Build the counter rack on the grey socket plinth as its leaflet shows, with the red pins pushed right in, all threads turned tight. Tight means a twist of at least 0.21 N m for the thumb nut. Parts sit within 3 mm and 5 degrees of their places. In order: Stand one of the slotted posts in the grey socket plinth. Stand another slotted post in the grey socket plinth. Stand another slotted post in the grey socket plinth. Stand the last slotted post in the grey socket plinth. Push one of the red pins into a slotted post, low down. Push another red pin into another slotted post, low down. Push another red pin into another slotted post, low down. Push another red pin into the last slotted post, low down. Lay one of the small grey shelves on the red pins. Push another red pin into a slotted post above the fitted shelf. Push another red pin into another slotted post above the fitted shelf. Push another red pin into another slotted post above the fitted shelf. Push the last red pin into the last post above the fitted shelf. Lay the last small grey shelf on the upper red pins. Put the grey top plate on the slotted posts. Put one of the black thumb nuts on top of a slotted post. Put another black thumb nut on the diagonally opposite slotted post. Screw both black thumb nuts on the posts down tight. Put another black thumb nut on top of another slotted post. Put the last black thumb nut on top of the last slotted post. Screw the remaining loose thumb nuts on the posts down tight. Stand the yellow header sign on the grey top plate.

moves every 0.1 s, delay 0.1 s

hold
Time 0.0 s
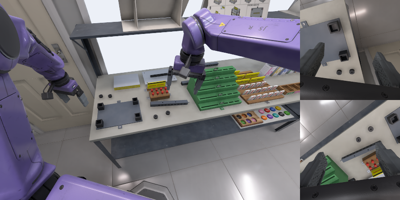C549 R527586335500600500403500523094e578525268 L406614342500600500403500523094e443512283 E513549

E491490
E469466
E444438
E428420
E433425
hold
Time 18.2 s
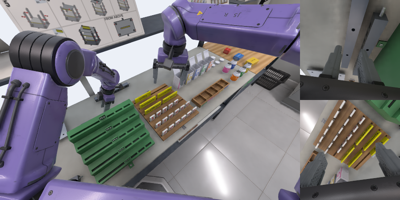C551 R514585338500600500401500511094e573524278 L429646347466592478555501417033e448535301 E506552

hold
L499506500
L497516499499499500500
L495526497
L494534496e496521513
L494533496
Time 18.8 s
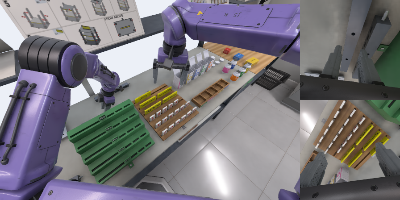C551 R514585339500600500401500511094e573524278 L428652347466591477556500417033e448538303 E506552

L495529497
L496520498
L498511498
hold
hold
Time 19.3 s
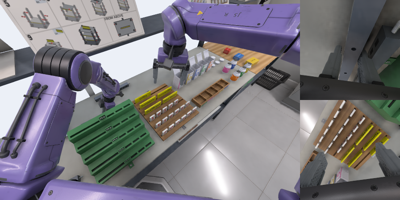C551 R514585339500600500401500511094e573524278 L426661346467591477556500417033e447545307 E506552

L500500500500500500467
hold
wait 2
L500494500
L500485500
L500477500
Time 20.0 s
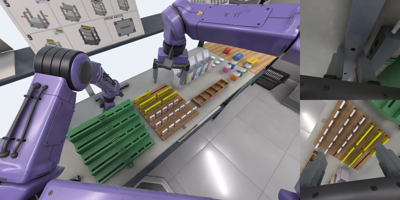C551 R514585339500600500401500511094e573524278 L426661345467591477556500417025e447545307 E506552

L500474499
L500478500
L500486500
hold
L500498500
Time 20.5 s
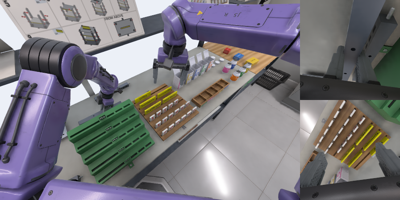C551 R514585339500600500401500511094e573524279 L426653346467591477556500417025e447539304 E506552

hold
hold
hold
hold
R511502493 L506483498500503499500
R523504486 L512467496501506497500e496473483
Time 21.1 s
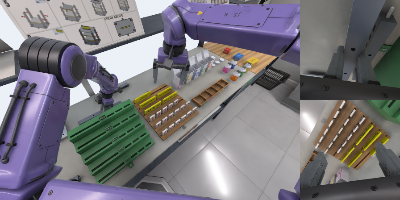C551 R514585338500600500401500511094e573524278 L426653345467591477556500417025e447539304 E506552

R537505477 L520448494501510494500
R545506471 L525439491501512493500
R549507468 L529436490501514492500
R549508468 L532437489501516492500
R548508470 L535441489500519491500e487464459
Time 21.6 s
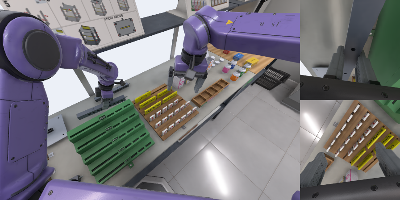C551 R529587329500600501401500511094e587524271 L435632343471594484543497410025e445524293 E506552

R546507472 L538445488500521490500e484470462
R539506475 L539453488500522491500e483477468
R529505481 L539462488500523491500e486483473
R517503488 L538473489500523492500e489488480
L536481490499524493500e490492486
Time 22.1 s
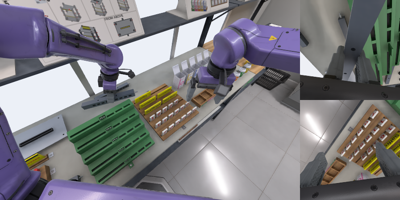C551 R546590319499600501401499511094e602527258 L450612338480598492513495401025e439512278 E506552

L535489490500524494500
L533495490500524494500
L532499490501524494500
L529501490502524495500
L527502490503524496500
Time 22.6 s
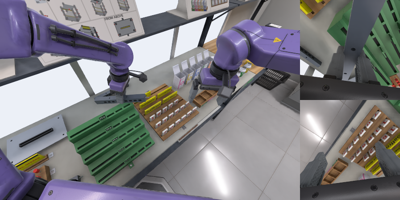C551 R547590318500600500401500511094e604527257 L464608334487599498478495402025e436509273 E506552

R500500500 L524503490503524497500
L522503491503524497500e492499499
L520503491504524497500e490500500
L519503491505524497500
L517503491505524498500
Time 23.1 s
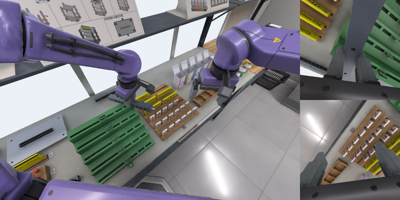C551 R547590318500600500401500511094e604527257 L474610330492599507446502416025e434509272 E506552

L515502491505524498500
L513502492506524499500
L512502492507524499500
L511502493507523500500
L511501494507523500500e491499497
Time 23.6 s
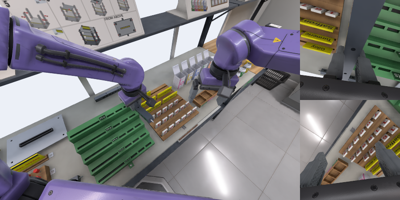C551 R547590318500600500401500511094e604527257 L480611327499598517421509440025e431508270 E506552

L510501494508523500500
L509501495509523500500
L509501496509523500500
L509500497509523501500
L509499497509523501500
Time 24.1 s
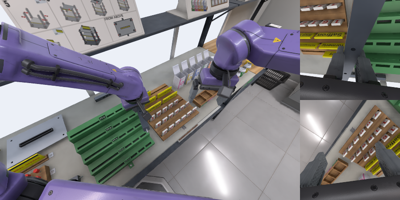C551 R547590318500600500401500511094e604527257 L484612325506596528406515470025e428508269 E506552

L508498499510522502500e494499497
L508498499510522502500e489502502
L508497501511522503500e483506508
L508497502511522503500e479509512
L508497503511521503500e477512516
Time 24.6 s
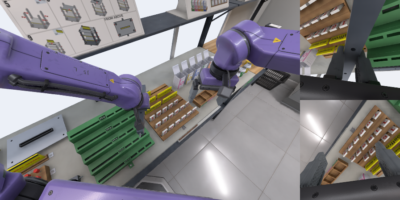C551 R547590318500600500401500511094e604527257 L487612325514591538401513504025e425508269 E506552

L508496505512521503500e476514518
L509495506512520504500e477515518
L508494507512520505500e480514516
L507493507510517504500e486511511
L505494507508513503500e492506506
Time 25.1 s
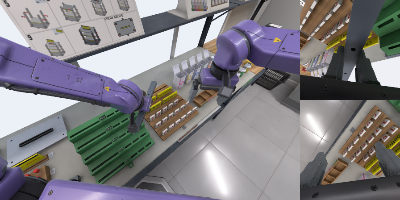C551 R547590318500600500401500511094e604527257 L491610327522585548406505535025e416513275 E506552

L504496504505508502500e497502503
hold
hold
hold
hold
B500500495
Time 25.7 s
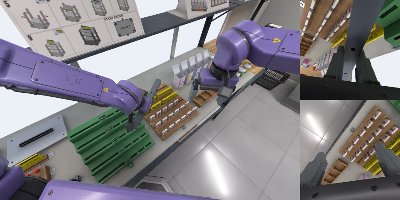C551 R547590318500600500401500511094e604527257 L492609328525583550410500544025e414515277 E506552

B500500481
R501500499 B500500463
B500500453
L503499499 B500500457
B500500473
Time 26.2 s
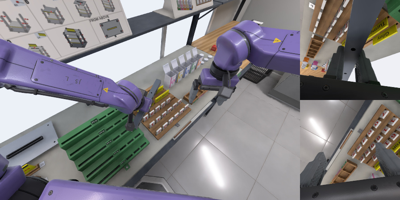C551 R547591318500600500401500511094e603527258 L492609328525583550410500544025e413515276 E506552

L499499500 B500500493
L496499500 B501500508
R497499501 B501500518
B501500524
B500500532
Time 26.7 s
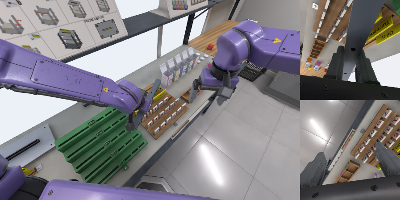C551 R547590318500600500401500511094e605527255 L492609328525583550410500544025e415515278 E506552

R500500499 L500499499 B500500540
B499500547
B500500554
R498500500 B500500561
L499499500 B500500567
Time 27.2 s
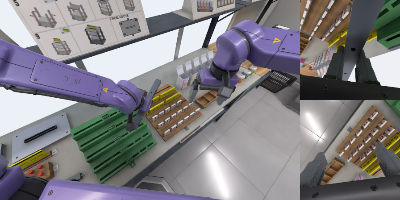C551 R547590318500600500401500511094e605527254 L492609328524583550410500544025e415515279 E506552

R499500501 B499500571
B499500576
B499500580
B499500584
B499500587
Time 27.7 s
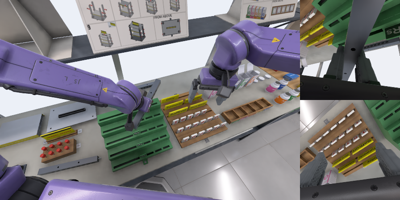C551 R547590318500600500401500511094e605527254 L491609328524583550410500544025e415515279 E506552

B499500589
B499500590
L499499499 B499501591
B499501591
B499501590
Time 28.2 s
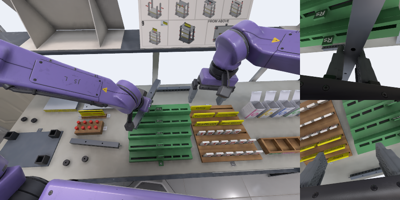C551 R547591318500600500401500511094e605527253 L491609328525583550410500544025e415515280 E506552

B499501588
B499501586
B499501583
B499501579
B499501574
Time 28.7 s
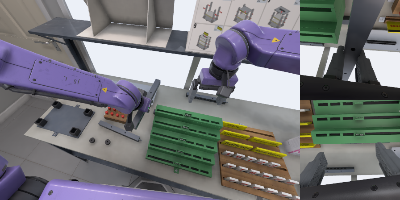C551 R547591318500600500401500511094e605527254 L491609328525583550410500544025e415515279 E506552

B499501569
L501499500 B499501563
B499501557
R501500499 B499501550
L501499499 B499501543
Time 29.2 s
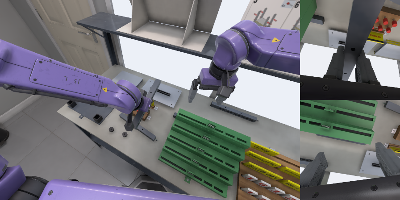C551 R547590318500600500401500511094e604527255 L491609328525583550410500544025e415515278 E506552

B499501536
L501499499 B499501528
B499501520
R501499499 B500501511
L501499500
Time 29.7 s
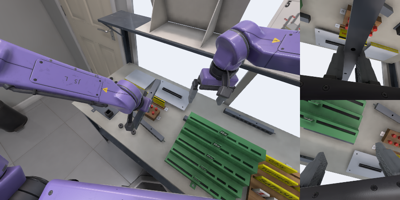C551 R547591318500600500401500511094e604527256 L492609328525583550410500544025e414515277 E506552

hold
R501500500
L501499499
hold
hold
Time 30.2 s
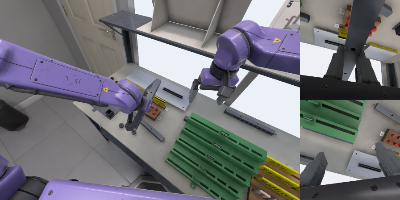C551 R547590318500600500401500511094e604527257 L492609328524583550410500544025e414515277 E506552

hold
L492500506499503505500 B500500500
L484501513498506510500
L475502521497510515500
L470503525496512518500
L467503527496513520500e488515514
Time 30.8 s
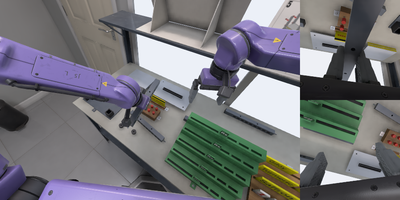C551 R547590318500600500401500511094e604527257 L488609332520586547413493549025e412517279 E506552

L466503528496513520500
L467503528496513520500
L467502528496513520500
L467502528496513521500
L466501528496513521500e504509513
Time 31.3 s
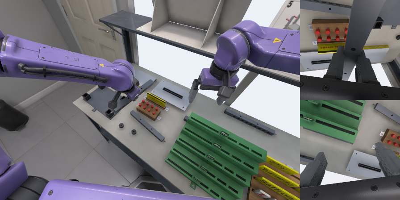C551 R547590318500600500401500511094e604527257 L474611343503592539428475565025e408522284 E506552

L466501529496513521500e505509513
L466501529496513520500e505510513
L466501529496513520500e507509513
L466501529496513520500e508509513
L467501529496513520500e509509513
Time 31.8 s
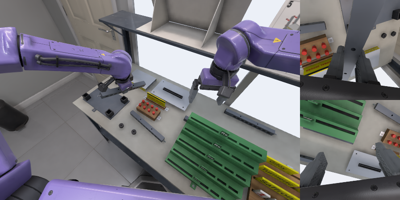C551 R547590318500600500401500511094e604527256 L460612355483592534452462579025e410526289 E506552

L467500529496514521500e509509513
L467500529496514521500
L466500529496513520500
L467500530496513520500
L467500530495513520500
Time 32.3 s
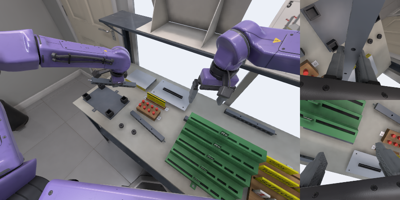C551 R547591318500600500401500511094e604527257 L447613367463587534480457588025e413530295 E506552

L467499530495513520500
L467499530495513521500e506514512
L468499530496514520500
L468499530496514521500
L468498530496514520500
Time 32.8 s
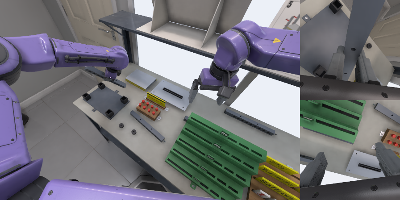C551 R547591318500600500401500511094e604527257 L433613380446576536509463593025e416535300 E506552

L468498530495513521500
L468498531495513520500
L468498531496513521500e503518510
L469498531496513520500e501519510
L469499531496513521500
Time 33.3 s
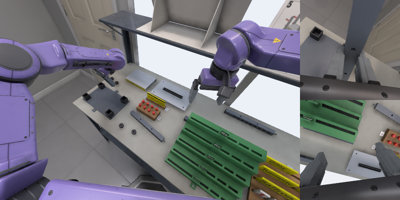C551 R547590318500600500401500511094e604527257 L420613393433562542535477591025e419542304 E506552

L469498531495513520500
L471499530496513520500
L477503524497511516500
L484507517498508512500
L492507510499505507500
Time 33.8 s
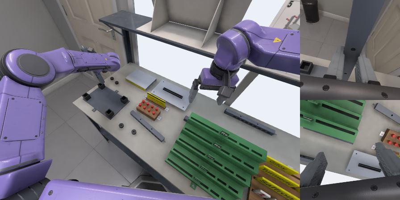C551 R547590318500600500401500511094e604527256 L407613405426545551555496584025e420549308 E506552

hold
L499501501
hold
L500499499
hold
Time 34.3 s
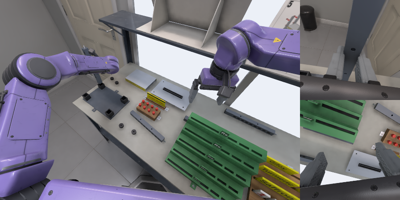C551 R547590318500600500401500511094e604527256 L405615408426541553558500581025e421552309 E506552

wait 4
L501504499
L501510499
L500514499
L500515500
L500518500e501512504
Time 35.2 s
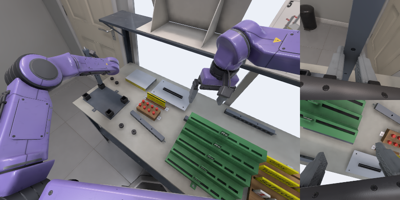C551 R547590318500600500401500511094e604527257 L405617408426541553558500581025e421553310 E506552

L500521499e500514504
L500522499
L500520499
L501513500
hold
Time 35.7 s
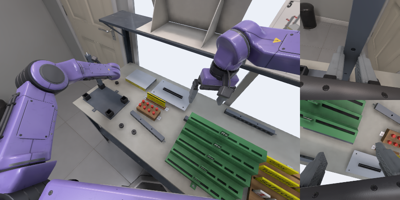C551 R547590318500600500401500511094e604527256 L405627408426541553558500581025e422559312 E506552

hold
hold
hold
L500502499499500499518
hold
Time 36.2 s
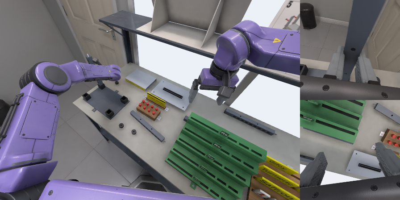C551 R547590318500600500401500511094e604527257 L405627408426540553558500581025e423559312 E506552

hold
L500499500
hold
Re508512506
Re515525513
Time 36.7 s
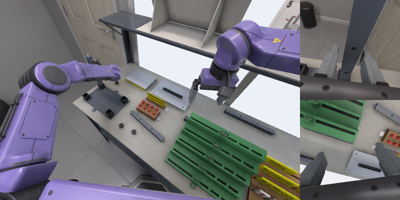C551 R547590318500600500401500511094e604527257 L405628408426541553558500581043e422559312 E506552

Re519535518
Re517537519
Re515537518
Re512537517
Re509536517
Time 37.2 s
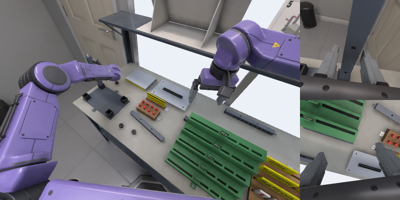C551 R547590318500600500401500511094e610539263 L405628408426541553558500581043e422559312 E506552

Re507535516
Re505535516
R501500500500500500460e502534516
R505503503504500500460e505528507 L507496495
R512507507509499500460 L518489487
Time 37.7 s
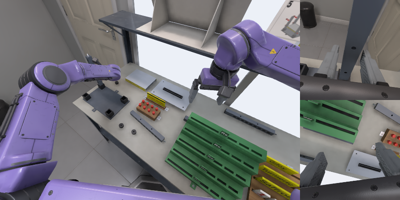C551 R547590318500600500401500511083e613554269 L405627408426541553558500581043e422559312 E506552

R520511512516498500488 L527483480
R526513516520498500500 L530480478
R529513520523498500500 L523485483
R529513524524498499500 L513491491
R528512527525497499500 L504498497500500500500
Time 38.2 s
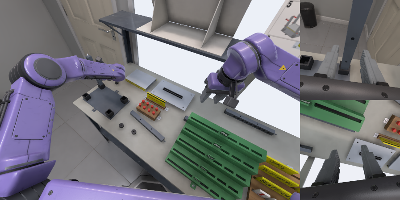C551 R555594323500598521400498509042e619562263 L414622401426541554559500581043e424552310 E506552

R527511528525497499500
R527511527525497499500
R528511526525497499500
R528513526525497499500
R528514526525496499500
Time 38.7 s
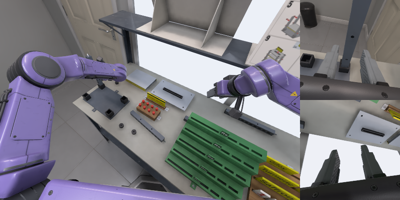C551 R566599334500585553400497504042e627569249 L415621400426541554559500581043e424551310 E506552

R529515524525496498500
R531517522525495498500
R534521518525494498500
R536525514524493498500
R540530510523491498500
